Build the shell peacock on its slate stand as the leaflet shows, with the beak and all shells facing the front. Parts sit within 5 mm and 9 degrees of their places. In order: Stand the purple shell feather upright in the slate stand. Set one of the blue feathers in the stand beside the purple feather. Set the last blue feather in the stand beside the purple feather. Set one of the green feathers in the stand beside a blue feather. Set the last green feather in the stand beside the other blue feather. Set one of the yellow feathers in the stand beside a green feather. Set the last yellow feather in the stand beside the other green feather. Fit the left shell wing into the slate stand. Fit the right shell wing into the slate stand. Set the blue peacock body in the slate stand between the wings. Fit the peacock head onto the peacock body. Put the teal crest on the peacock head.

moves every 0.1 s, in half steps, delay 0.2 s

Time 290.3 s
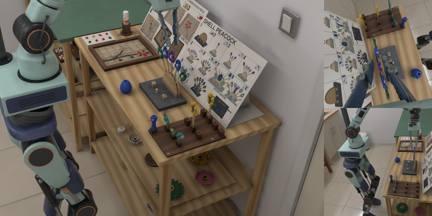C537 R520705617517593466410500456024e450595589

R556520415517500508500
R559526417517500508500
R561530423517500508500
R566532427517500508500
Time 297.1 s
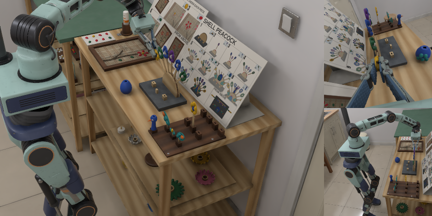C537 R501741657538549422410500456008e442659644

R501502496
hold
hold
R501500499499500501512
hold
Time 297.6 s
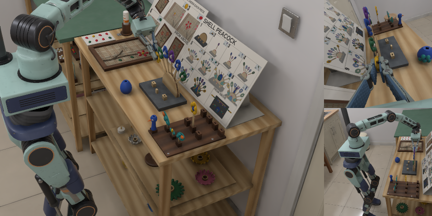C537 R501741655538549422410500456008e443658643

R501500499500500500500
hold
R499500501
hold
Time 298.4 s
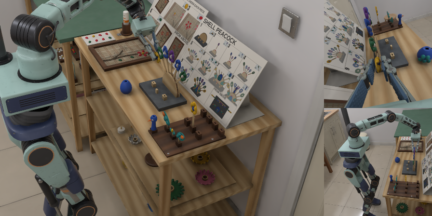C537 R500740657538549422410500456020e441660644

R501422493513500507503
R517418463517500508500
R525420443521500510500
R529424433523502511500
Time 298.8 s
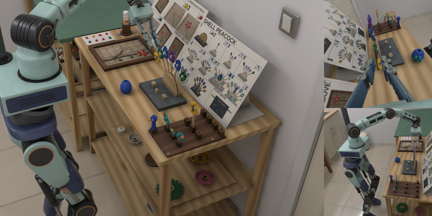C537 R499726660537557426410500455023e442639639

R533434426523502514500e526386411
R537450422521502513500e523404405
R542462415523502511500
R543474410521500513500
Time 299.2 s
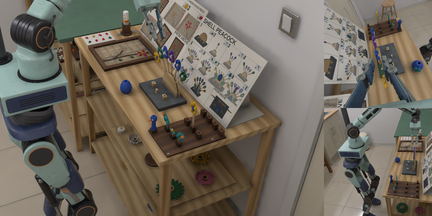C537 R506710645531571437410500455023e447613620

R543484410520500511500
R543490408520502511500
R542494406520500511500
R539500403521500510500
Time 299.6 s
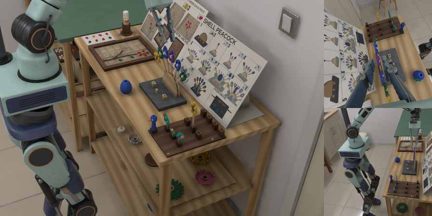C537 R515705625525583450410500456023e449600601

R537508402521500510500
R532516405520500511500
R530524404520500511500
R527528406521500510500
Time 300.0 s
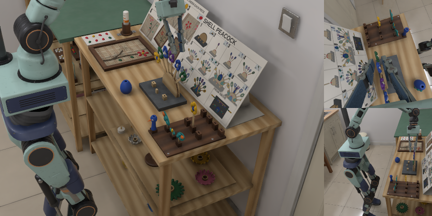C537 R524706604518592465410500456023e451594584

R526530405521500510500
R525532404520500511500
R523532405520500511500
R525532404521500510500
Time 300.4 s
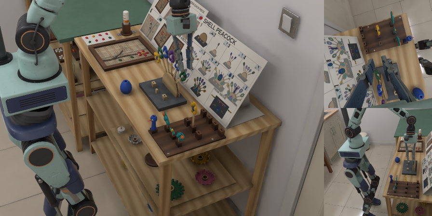C537 R529712583510597480410500456023e455594569

R523538414520500508500
R521552428518500510500
R515566450513500507500
R507572479
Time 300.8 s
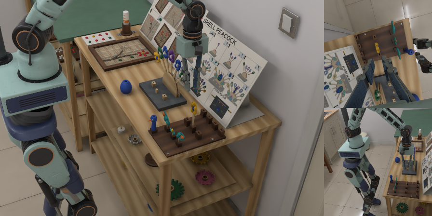C537 R535720564502600495410500456023e463601554

R501560499501500499500
R499540501
R500522497
hold
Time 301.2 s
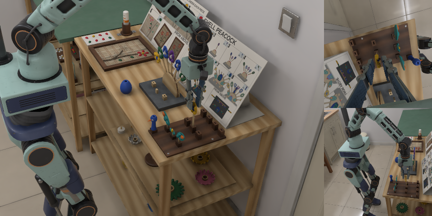C537 R536734559499600501410500456023e469608550

hold
hold
hold
R500500500500500500477
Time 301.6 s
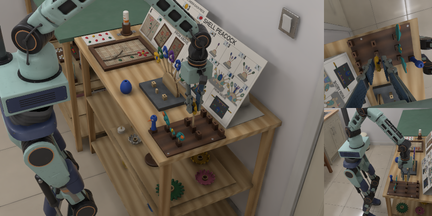C537 R536736559500600500410500456023e470608550

hold
hold
hold
hold
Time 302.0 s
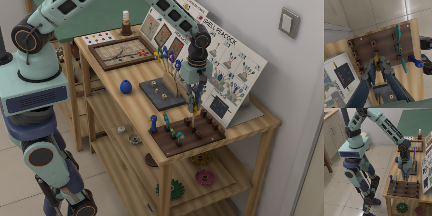C537 R536736559500600500410500456009e469608550

hold
R497488500
R497470500
R497452500
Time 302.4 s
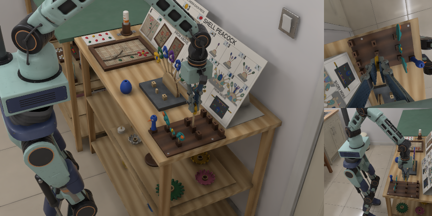C537 R536735559501600501410501456008e469608550

R497444500
R499450504504500504500
R503468511514500508500
R504492518524500512500
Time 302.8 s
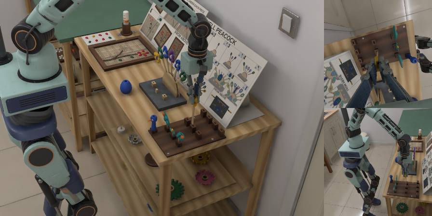C537 R536724560500600501410500456008e464603550

R504510524530500515500
R503518525533500515500
R502520527534500517500
R502520527534500517500
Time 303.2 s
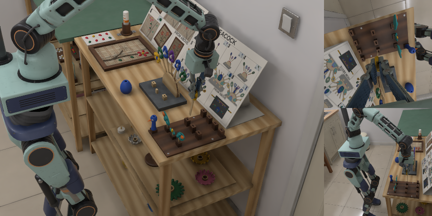C537 R537724564489597522410500456008e469611542

R503520528536500515500
R503520528536502515500
R505520527534502517500
R503520528534500517500
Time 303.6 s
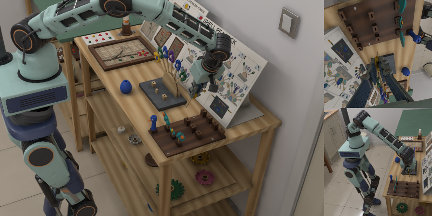C537 R537728571477586547410500456008e476626533

R503520528534500517500
R500518528534500517500
R497516528534500517500
R496512527531502514500
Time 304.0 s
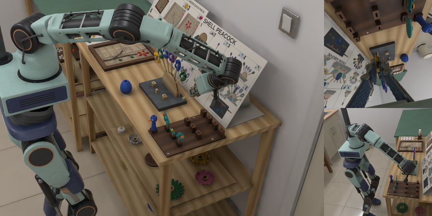C537 R538732577467567567410500456008e482645528

R495508520523502511500
R493504513516500507500
R494504509
R497504506501500501500
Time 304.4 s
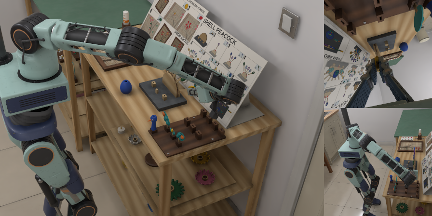C537 R537734581463551578410500457008e485659528

hold
hold
hold
R501502507
R503504514
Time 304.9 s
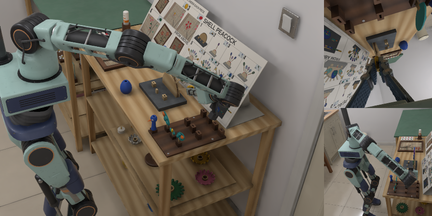C537 R537734582462550578410500457008e485659528

R502506518
R499508518501502499500
R497506511
R499502504
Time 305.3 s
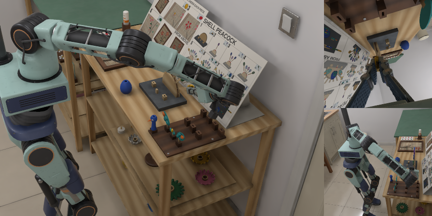C537 R537736585463550578410500457008e485660529

R500502503
hold
hold
hold
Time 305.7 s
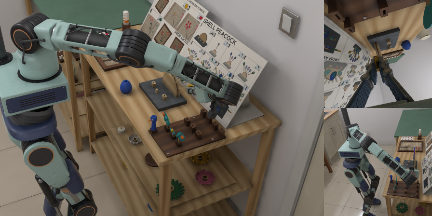C537 R536736586463550579410501457008e485659529

R497504506499500501500
R494506511
R493506513
R494506509
R494508509
